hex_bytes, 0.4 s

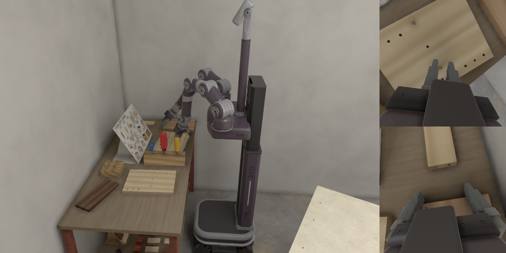R -231 1122 2279, -65 76 6, 8 -1 100, 94. L -90 1074 1954, -27 88 39, 79 -3 61, 22. Base. Camera 1908, 0 45 89, 100 0 0

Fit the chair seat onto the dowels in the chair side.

5EE808643805691809000800800800800800800C3C800800800
